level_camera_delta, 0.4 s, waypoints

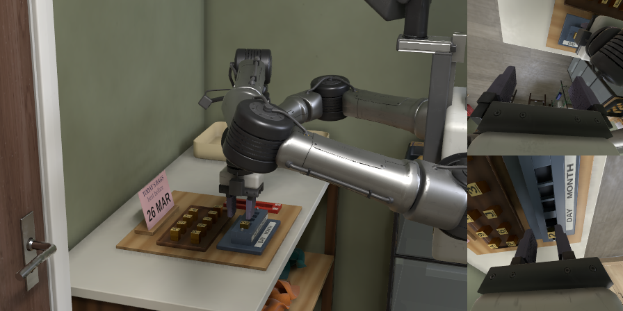R 26 725 1707, 0 100 0, 96 0 -30, 34. L 44 518 1574, 0 100 0, 27 0 96, 94. Camera 815, 0 32 95, 100 -1 0

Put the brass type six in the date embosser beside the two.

R425500530500499500500 L500500500
